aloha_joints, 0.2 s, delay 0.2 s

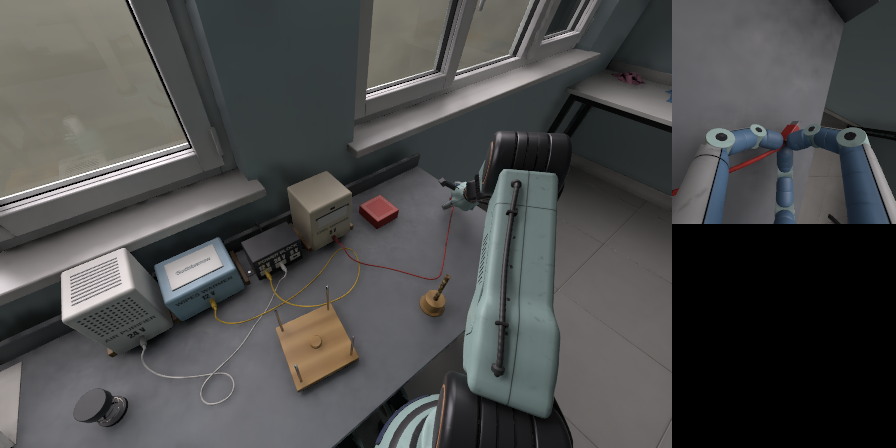R joints 57 55 77 77 20 -28, 405 -605 35, 49 -36 -79, -18 -93 32, 6, tips 0 -10 132, 11 6 130, -9 6 133. Torso joints 212. Base. Camera 41 165 720, 56 -39 -74, -57 -82 0
[1.002, 0.967, 1.346, 1.335, 0.344, -0.490, 0.04, 0.000, -0.010, 0.132, 0.011, 0.006, 0.130, -0.009, 0.006, 0.133, 0.212, 0.000, 0.000, 0.000]

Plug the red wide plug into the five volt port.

[1.006, 0.937, 1.354, 1.275, 0.353, -0.429, 0.00, 0.000, -0.007, 0.130, 0.010, 0.005, 0.130, -0.005, 0.003, 0.129, 0.212, 0.000, 0.000, 0.000]
